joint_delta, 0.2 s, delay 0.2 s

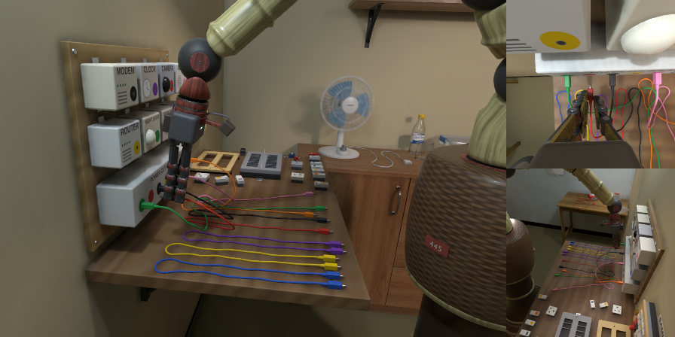R joints 17 38 23 70 -4 37 14, 743 -233 127, 17 -10 -98, -47 -88 1, 11. Torso joints 316. Base. Camera 859 451 405, -38 -87 -31, -92 38 4

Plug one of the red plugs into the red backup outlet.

R504521490476508510485489 B500500500
